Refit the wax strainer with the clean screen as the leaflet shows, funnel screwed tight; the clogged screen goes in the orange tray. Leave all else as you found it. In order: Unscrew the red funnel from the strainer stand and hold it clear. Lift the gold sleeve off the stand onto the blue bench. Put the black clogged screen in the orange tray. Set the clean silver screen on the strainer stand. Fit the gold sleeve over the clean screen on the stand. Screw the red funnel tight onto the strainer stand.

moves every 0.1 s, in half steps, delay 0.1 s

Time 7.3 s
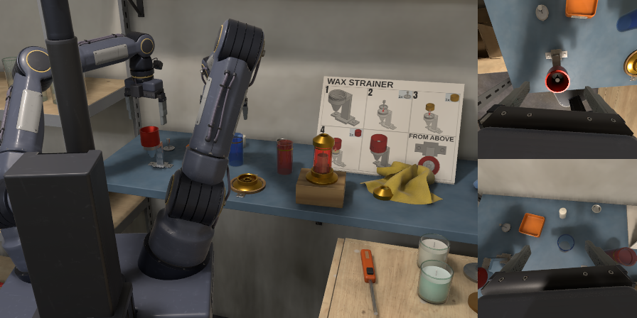C525 R486625609506583556599500488110e497549504 L425626600500600500588500453102e371568543

L497554496500506500470
L497558496500512500500
L499552497500518500500
R497498496 L500542496500520500500
L499528497501516498500
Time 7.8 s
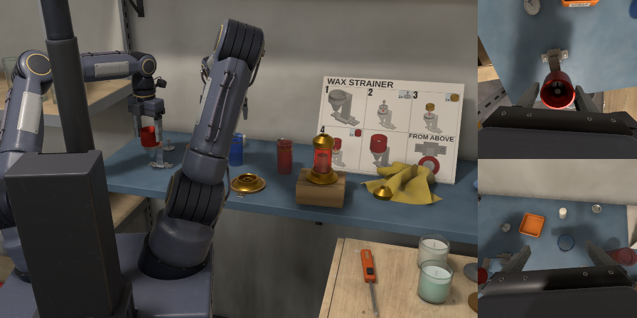C525 R485625609506583556599500488110e497549504 L425641599499600500581500442072e369571546

L499514497501508498500
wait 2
L498498499500500500460
L498498499500500500460
L499498497500500500460
hold
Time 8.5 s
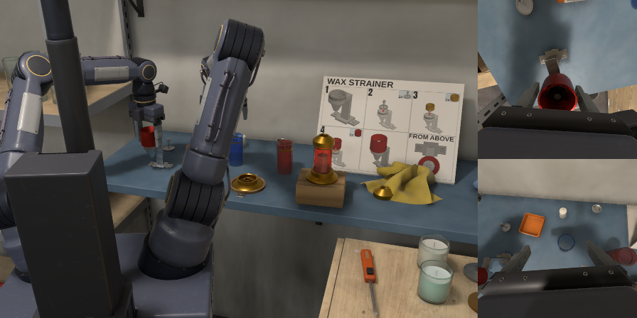C525 R485625608506583556599500488110e497548504 L425643600500600500579500439072e368572547

L499498497500500500460
L499498497500500500490
L499498497500500500490
L499498497500500500490
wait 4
L499498497500480500500
L499498497500458500500
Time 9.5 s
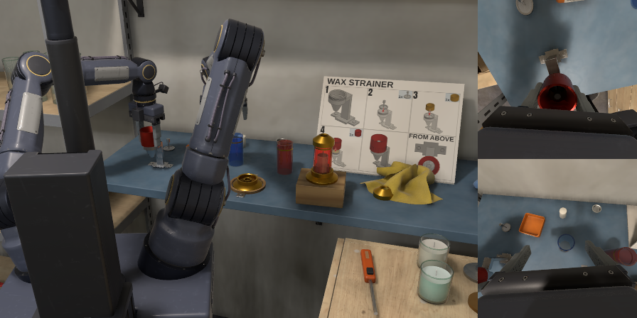C525 R485625608506583556599500488110e497548504 L425643599500600500583500444059e368572546

L499498497500430500500
L498498499500408500500
L496498498500398500500
L496498498500396500500
L496498498500396500500
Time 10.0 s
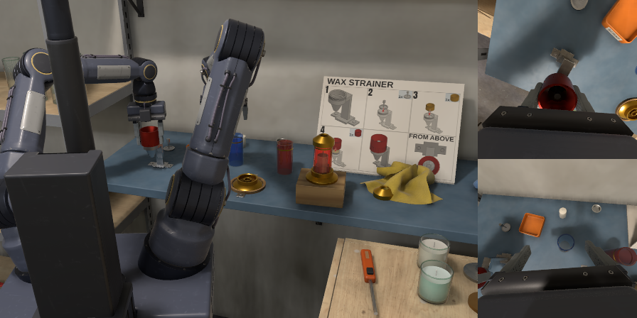C525 R486625608506583556599500488110e497548504 L426643599500600500597500525059e372569544

L494498499500396500500
L494498499500396500500
L492498498500396500500
L493498496500394500500
L491498496500394500500
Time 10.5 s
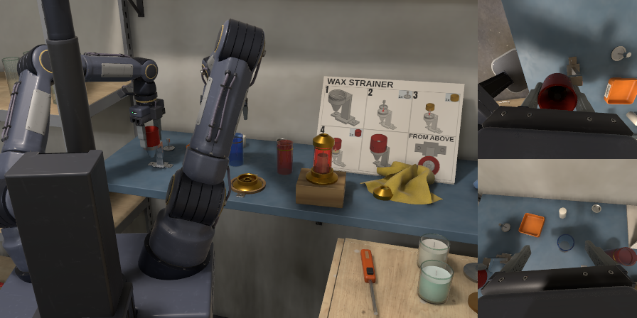C525 R486625609506583556599500488110e497548504 L426642600500600500532500595059e377566540

L491498496499396502500
L490498493499392502500
L490498493499396502500
L491498491499396502500
L491498491499396502500
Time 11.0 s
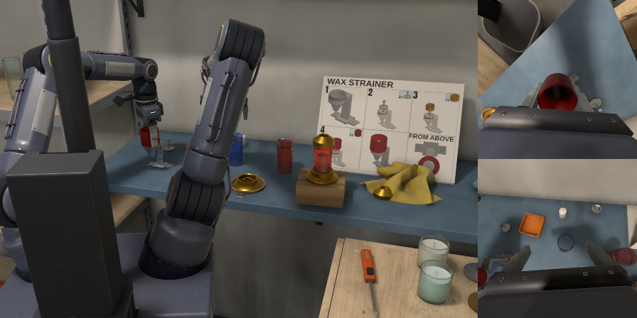C525 R486625609506583556599500488110e497548504 L426642601501600501438500579059e383563537

L492498489499394502500
L492498489499394502500
L493498487497394501500
L493498487497396501500
L495498488498396499500
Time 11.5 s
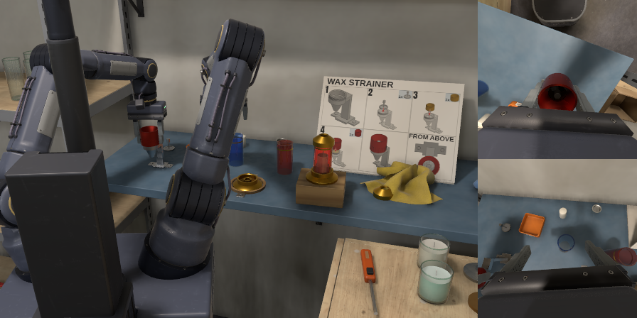C525 R486625609506583556599500488110e497548504 L425642601500600501401500489059e389562533

L496498487498396499500
L497498487498394499500
L497498487498396499500
L499498488498394499500
L499498488498396499500
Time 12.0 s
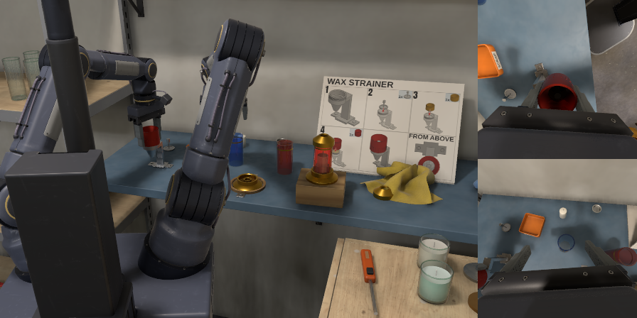C525 R485625609506583556599500488110e497548504 L425642600500600500455500411059e396562530

L500498491500396500500
L500498491500394500500
L502498492500396500500
L501498494500398500500
L501498494500396500500
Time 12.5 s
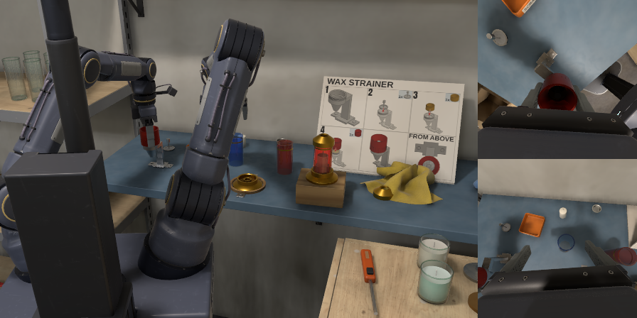C525 R485625608506583556599500488110e497548504 L425642600500600500550500414059e403563527

L500498496500396500500
L500498496500404500510
L499498497500440500500
hold
hold
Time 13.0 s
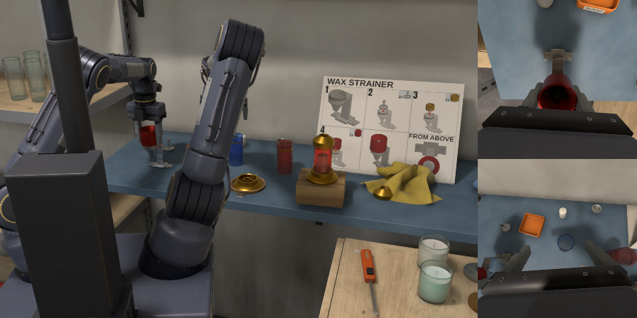C525 R486625608506583556599500488110e497548504 L425642599500600500593500464067e408564525

hold
L496500498500500500500
L497500496500506500500
L497500496500544500500
L498498499500584500500
